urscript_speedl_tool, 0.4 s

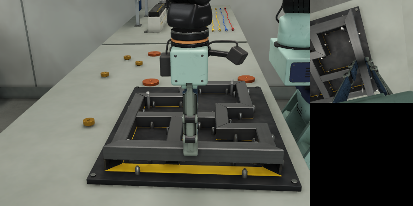R 53 322 616, 0 100 0, -12 0 -99, 30. Base. Camera 1251, -2 37 93, 100 5 0

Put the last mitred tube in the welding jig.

speedl(in_tool([-0.001, -0.007, 0.051, 0.00, 0.00, 0.00]), a=5)
rq_move(255)
set_base([0.000, 0.000, 0.000])
